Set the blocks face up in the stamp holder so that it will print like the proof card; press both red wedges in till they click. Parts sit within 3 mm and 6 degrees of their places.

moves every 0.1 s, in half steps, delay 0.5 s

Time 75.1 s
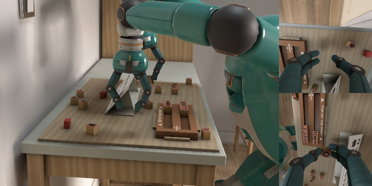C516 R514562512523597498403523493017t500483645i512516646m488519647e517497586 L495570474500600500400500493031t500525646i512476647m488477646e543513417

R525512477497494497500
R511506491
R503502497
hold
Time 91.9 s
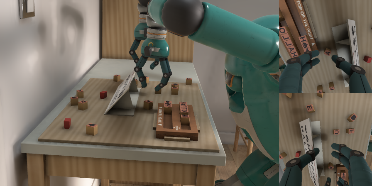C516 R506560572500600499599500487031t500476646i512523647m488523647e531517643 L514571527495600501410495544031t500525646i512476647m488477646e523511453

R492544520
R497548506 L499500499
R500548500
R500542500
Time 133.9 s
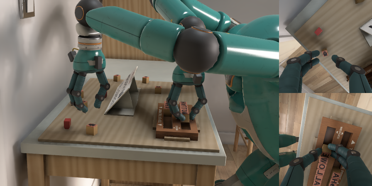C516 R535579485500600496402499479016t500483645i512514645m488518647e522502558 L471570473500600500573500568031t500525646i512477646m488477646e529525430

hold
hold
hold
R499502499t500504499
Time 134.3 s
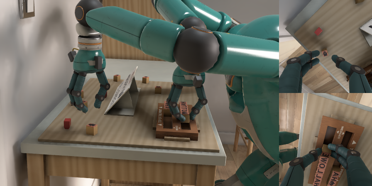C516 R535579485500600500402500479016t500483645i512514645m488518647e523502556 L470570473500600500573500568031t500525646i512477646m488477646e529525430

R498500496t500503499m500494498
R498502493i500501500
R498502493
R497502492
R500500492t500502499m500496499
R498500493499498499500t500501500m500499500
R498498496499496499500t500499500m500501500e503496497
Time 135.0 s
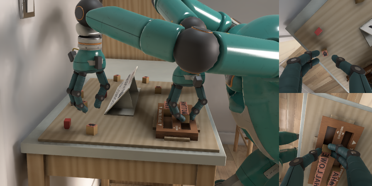C516 R534579484500600500402500479016t500483645i512514645m488518647e523503556 L471570473500600500573500568031t500525646i512477646m488477646e529525430

R500498497500492500500t500498500i500502500m500502500
R501498499499490501500t500497500i500504500m500503500
R501498501500488500500t500497500i500503500m500503500
R500498503500490500500t500497500i500503501
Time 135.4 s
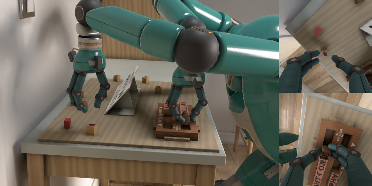C516 R534580483500600500402500479017t500482645i512515645m488518647e523503555 L470570473500600500573500568031t500525646i512477646m488477646e529525430

R500500506i500503501
R500502508
R500502511
R502502513i500501500m500500499
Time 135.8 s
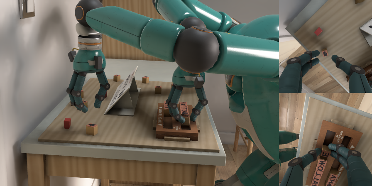C516 R534579482500600499404500473023t500479646i512517645m488521647e523503554 L471570473500600500573500568031t500525646i512477646m488477646e529525430

R502502513i500501500
R502502510
R500500508
R500500508
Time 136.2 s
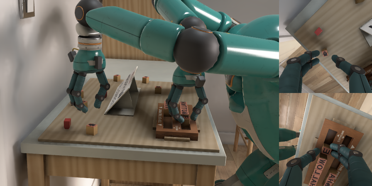C516 R534579483500600499405500469027t500477646i512520646m488522647e523503555 L470570473500600500573500568031t500525646i512477646m488477646e529525430

R502500507
hold
hold
R499500499500504500500
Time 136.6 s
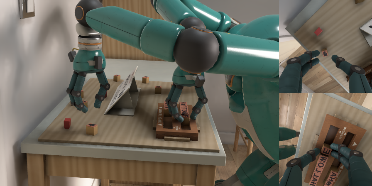C516 R535580486500600499405500469027t500477646i512521646m488522646e522502558 L470570473500600500573500568031t500525646i512477646m488477646e529525430

R498498496500508500500
R500498494500508500500
R500498494
hold
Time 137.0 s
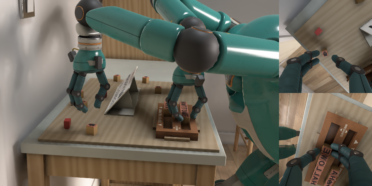C516 R535579487500600499405500470028t500477646i512522646m488522646e522502559 L470570473500600500573500568031t500525646i512477646m488477646e529525430

hold
hold
hold
hold
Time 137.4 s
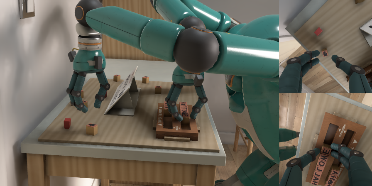C516 R535579486500600499403500474028t500477646i512522646m488522646e522502558 L470570473500600500573500568031t500525646i512477646m488477646e529525430

hold
R500492500t500499500i500501500 L497500509
R500486500t500498500i500502500m500502500 L493500524
R500484503 L486498556
R497486511m500501500 L478500584499502501500
R492484534500496500500 L473502607500502503500
R487478560500492500500e489478558 L469506617
R482480588500490500500e485476585 L469514620500502503500
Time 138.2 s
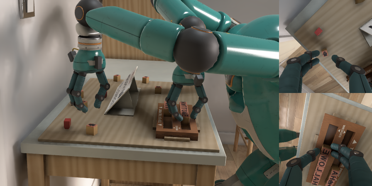C516 R535578486500600499403500474028t500477646i512522646m488522646e522501558 L470570475500600500573500568031t500525646i512477646m488477646e528525432

R478484607500488500500e483484605 L470520615
R477488617500486500500e486492616 L474526602
R476488618500484500500e496494620 L479528583501502501500
R477488619503484500500 L486522550
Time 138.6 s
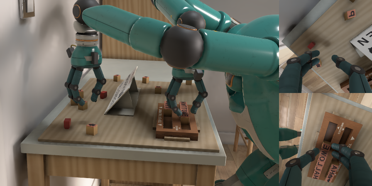C516 R534575489500600499404500473031t500475646i512523646m488523646e522500561 L466570490499600500574500567031t500525646i512477646m488477646e522525443

R477488619503484500500 L492512523
R477488617501486499500 L497504506
R477488617501486499500e534510621
R476488618503484500500e545510621
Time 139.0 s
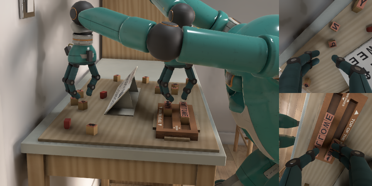C516 R529571514500600499407499463031t500475646i512524646m488523646e518496590 L459575517499600500575501567031t500525646i512477646m488477646e516527472

R476488618501484501500e554518615
R476490618500486500500e563524610
R476490618500486500500e572526602
R477490617503486500500e576526592
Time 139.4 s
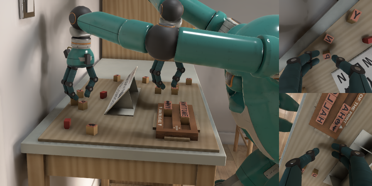C516 R524569540500600499412500453031t500475646i512524646m488523646e523498617 L457578522498600501575501566031t500525646i512477646m488477646e516528475

R476490618503484500500e578528580
R476500618500484500500e581530569 L500500500
R476512615500484500500
R478528609501486501500
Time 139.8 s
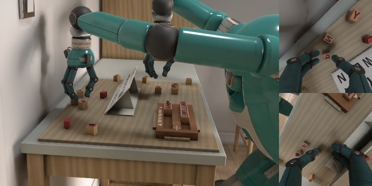C516 R519566562500600499417499444031t500475646i512524646m488523646e532501636 L457578522498600501575501566031t500525646i512477646m488477646e516528475

R478540601501488501500
R485546574503490500500
R490542546503494500500
R493530521501496501500 L500500500
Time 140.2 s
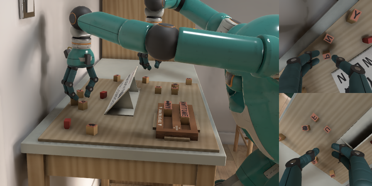C516 R514565591500600499425499434031t500475646i512524646m488523646e554509658 L457578522498600501575501566031t500525646i512477646m488477646e516528475

R497518506
R500508500500500500500
hold
hold
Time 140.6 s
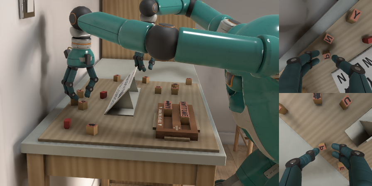C516 R510574610500600500430500428031t500475646i512524646m488523646e563514663 L457578522498600501575501566031t500525646i512477646m488477646e516528475

hold
hold
hold
hold
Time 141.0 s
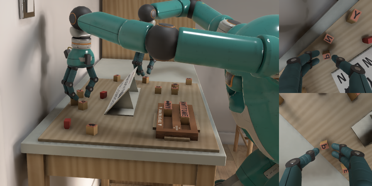C516 R510577612500600500431500427031t500475646i512524646m488523646e564514663 L457578522498600501575501566031t500525646i512477646m488477646e516528475

L503510503
L504518504
L503522503
L501522501
L500518500
L500514500t500494499i500503500m500504500
L500508500i500504500
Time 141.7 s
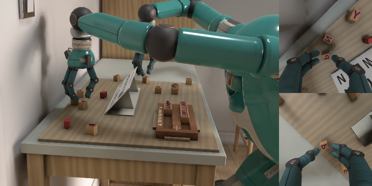C516 R510577612500600500431500428031t500475646i512524646m488523646e564514663 L458580522498600501575501566031t500525646i512477646m488477646e516529475

Lt500494499m500504500
Lt500496500i500504500m500504500
Li500504500m500504500
Lt500499500i500501500m500501500
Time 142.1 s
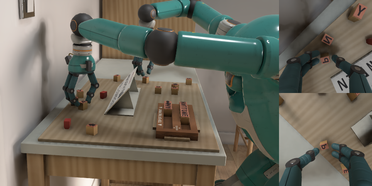C516 R510577612500600500431500428031t500475646i512524646m488523646e564514663 L458583522498600501575501566029t500524646i512477646m488477646e516531474

Lt500498499m500501499
Lt500496499i500501500m500503499
Lm500504499
L500496500
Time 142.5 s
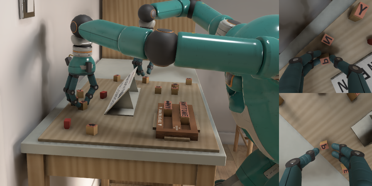C516 R510577612500600500431500428031t500475646i512524646m488523646e564514663 L458584522498600501575501566020t500518645i512482646m488481647e516531474

L500490500
L500482500
L500478500
L500474500
L500474500
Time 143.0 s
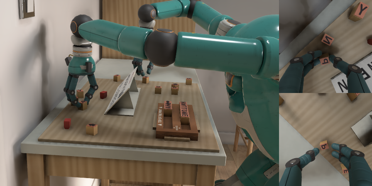C516 R510577612500600500431500428031t500475646i512524646m488523646e564514663 L458584522498600501575501566018t500517645i512483646m488481647e516531474

L500482500
L500494500499500499500
hold
hold
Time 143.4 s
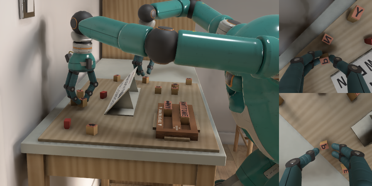C516 R510577612500600500431500428031t500475646i512524646m488523646e564514663 L458580522498600501575501566018t500517645i512484646m488481647e516529475

R503504503500506500500 L501496496
R504510504500514500500 L504492490
R504516504 L508484469
R501520501 L513478446
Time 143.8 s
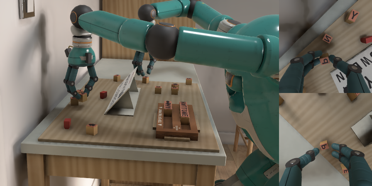C516 R510577612500600500431500428031t500475646i512524646m488523646e564514663 L458577522499600500575501566018t500517645i512484646m488481647e516527476

R500516500 L518476423
R499512499t500505500i500496500m500496500 L522480410
R500508500t500506500 L525486405500502497500
Rt500506500i500496500m500495500 L526492403
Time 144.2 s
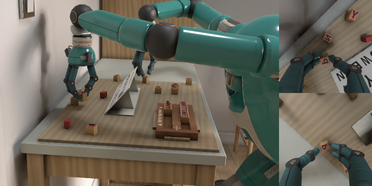C516 R510578613500600500428500431031t500475646i512524646m488523646e564515664 L458576521499600500575501566018t500517645i512484646m488481647e516527474

R500502500t500505500i500496500m500495500 L523494412
Rt500503500i500496500m500496500 L521498423
Rt500503499i500498500m500499500 L513500449
Ri500498499 L506502470
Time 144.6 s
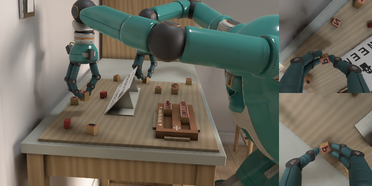C516 R510582613500600500427500432027t500478646i512522646m488522646e564515664 L463571504498600500575501566018t500517645i512484646m488481647e519525453

Rt500505498i500496499m500499499 L503500489
Rt500504499
R500494500
R500486500m500499500
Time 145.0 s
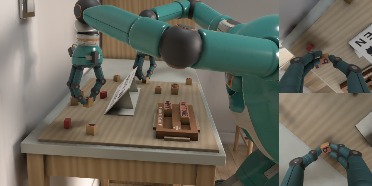C516 R510582613500600500427500432019t500482646i512519647m488517646e564515664 L468570486499600500576501566018t500517645i512484646m488481647e525525438

R501468496500498500500
R500452486500494500500
R503442462500480497500
R506438436500468494500
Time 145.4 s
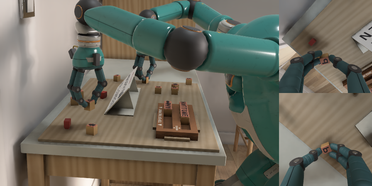C516 R510582613500600500427500432017t500484645i512519647m488516646e564515664 L468570483499600500576500565018t500517645i512484646m488481647e525525437

R508448411498456493500e433472461
R510462396497450492500e422466448
R509480392497448492500e419472442
R510496391496446490500e418478433
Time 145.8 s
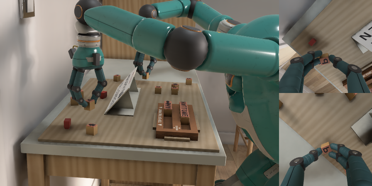C516 R510576611500600500428500430017t500484645i512520647m488515646e564514663 L468570484500600500576500565018t500517645i512484646m488481647e525525437

R510506391494446492500
R510508391493446493500
R509510389491446492500
R510510391491448492500e433498411
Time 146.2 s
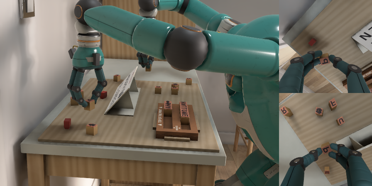C516 R512565594505600500452502412017t500484645i512520647m488515646e551509656 L468570484500600500576500565018t500517645i512484646m488481647e525525437

R510510391491448492500e440500407
R510508388488446492500e445508404
R509510392488448492500e453516405
R509508392487448493500e459518401
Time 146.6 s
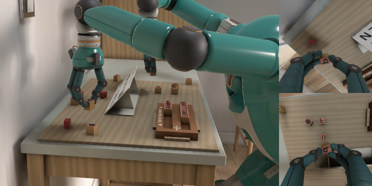C516 R515565567512599499496500400017t500484645i512520647m488515646e529505635 L468570484499600500576500565018t500517645i512484646m488481647e525526437

R510508391487448493500e467522399
R510510391486448492500e474526395
R509510389484448493500e482528400
R509510392484448493500e489532396
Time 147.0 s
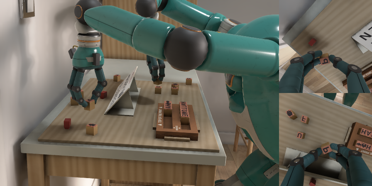C516 R517567542519598499535492407017t500484645i512520647m488515646e517507614 L468570483500600500576500565018t500517645i512484646m488481647e525526437

R509512398484452493500e496534402
R508512411486460495500e504526415
R506512439489472497500t500502499i500494498
R503508467493484499500
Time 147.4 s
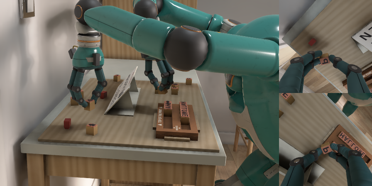C516 R519569519525597499567481428017t500484645i512520647m488515646e511512591 L468570483500600500576500565018t500517645i512484646m488481647e525525437

R501504487
hold
hold
hold
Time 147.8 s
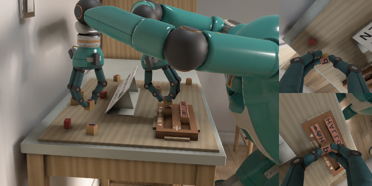C516 R521572498530595498585472456017t500484645i512520647m488515646e512518573 L468570483500600500576500565018t500517645i512484646m488481647e525525437

hold
hold
hold
R497510503499502501500
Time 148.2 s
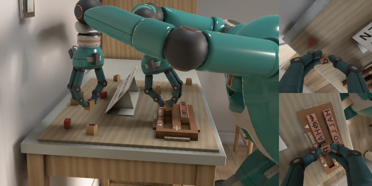C516 R521573496531595497587471461017t500483645i512519647m488515646e512519571 L468570484500600500576500565018t500517645i512484646m488481647e525526437

R496520504497506503500
R496522504
R499518501
R497512500
R497508500
R494504500500500503500
hold
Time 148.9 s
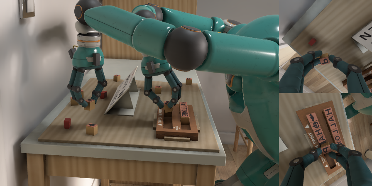C516 R521575496529595496587471459017t500483645i512519647m488515646e511520573 L468570484500600500576500565018t500517645i512484646m488481647e525526437

R500500500502500513500
R503500500502500524500
R507502501501500531500e508462500
R509504503502500532500
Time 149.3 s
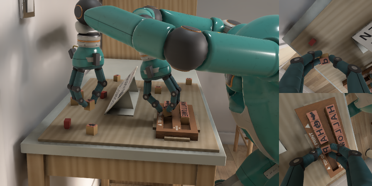C516 R520578496529596495586472459017t500483645i512519647m488515646e511521573 L468570484500600500576500565018t500517645i512484646m488481647e525526437

R510506504503500528500
R510508504503500523500
R509508505
R503506506
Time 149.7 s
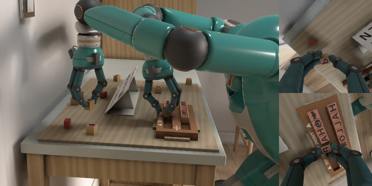C516 R520578496517598496589483458017t500483645i512519646m488515646e512517573 L468570484500600500576500565018t500517645i512484646m488481647e525526437

R499502504
hold
hold
R500500500i500497499
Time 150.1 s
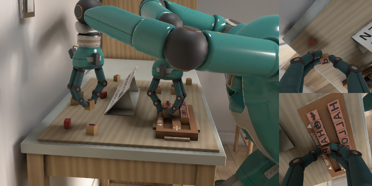C516 R522579497498600498591501458017t500482645i512519646m488515646e514512572 L468570484500600500576500565018t500517645i512484646m488481647e525526437

R500502500t500501500i500499500
R500500500t500499500i500501500m500501500
R500496500t500497500i500502500m500502500
R500490500t500496500i500503500m500504500
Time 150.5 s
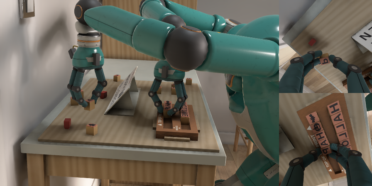C516 R522579498498600498591501458017t500483645i512519646m488515646e513512572 L468570484500600500576500565018t500517645i512484646m488481647e525526437

R499484501t500500499i500499500m500501500
R489466509500504500500t500495500i500504500m500505500e505478513 L506498500500494497500
R474446519500510500500t500496500i500502500m500505501e506466525 L517496502500482497500
R450434538500520500500 L537494505497460494500
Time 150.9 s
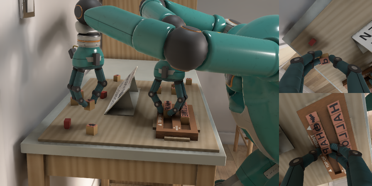C516 R522579498498600498591501458019t500482646i512520647m488516646e513512572 L468570484500600500576500565018t500517645i512484646m488481647e525526437

R431434555501530499500 L557494507497438492500
R415448566500536497500 L571494510495422487500
R405464570500538500500m500501500e497496538 L581494508493412487500e515488476
R404484572501538499500e500498552 L582498509490408488500e518486478
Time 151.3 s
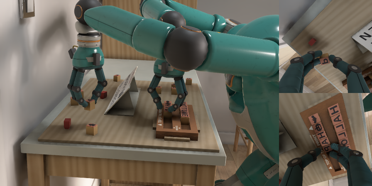C516 R521576498498600498590501457024t500479645i512521647m488518646e514510573 L469570484500600500575500567018t500517645i512484646m488481647e525526437

R407496571500538500500 L582500509488408486500e516490477
R406508573500538500500 L582502509486408486500e514488483
R406522573501538499500 L582508509483408486500e514492483
R407530571501538499500 L581510511481410488500e514492483
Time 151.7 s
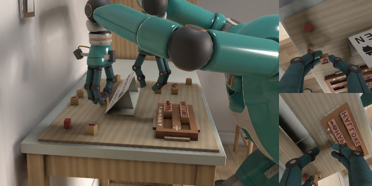C516 R507562509499600498580500440030t500476645i512523647m488522647e514505584 L480569485506600499541498591017t500517645i512484646m488481647e527524433

R404538572500538500500 L582512509478412488500e512488487
R405544570501538501500 L575516508477420489500e511490488
R407546571501538501500 L564518508479430491500e508492491
R414540564501534501500 L543512505486452495500
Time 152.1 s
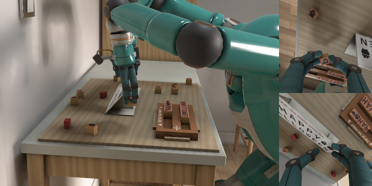C516 R486561525499600499560499420030t500476645i512523647m488523647e514505595 L498568487517599498475507597017t500517645i512484646m488481647e531522429

R425538555501530501500 L524508504493472496500
R450528538500520500500 L510504501497488497500
R472516520500512500500
hold
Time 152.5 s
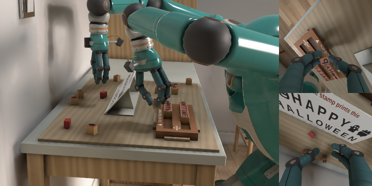C516 R466569541500600499535499406030t500476645i512523647m488523647e512512600 L516571489527596496425524561017t500517645i512484646m488481647e534520425

R497502500
hold
R500500500
hold
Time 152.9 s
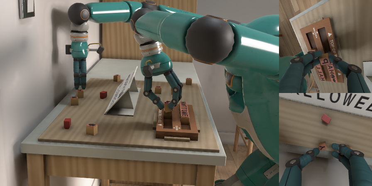C516 R451577553501600500514500401030t500476645i512523647m488523647e510519598 L522573490531595496413530539017t500517645i512484646m488481647e535519424

hold
hold
R503506503500506500500 L499512501500502500500
R507512504500510500500 L499522501501504499500
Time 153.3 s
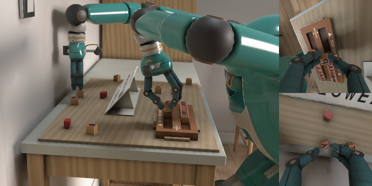C516 R449577554500600500511500401030t500476645i512523647m488523647e510519597 L522573490531595496413530539017t500517645i512484646m488481647e535519424

R504520504500508500500 L499524501
R501520501 L500520500
R500516500 L500514500
R500512500t500504500i500496500m500496500 L497506500
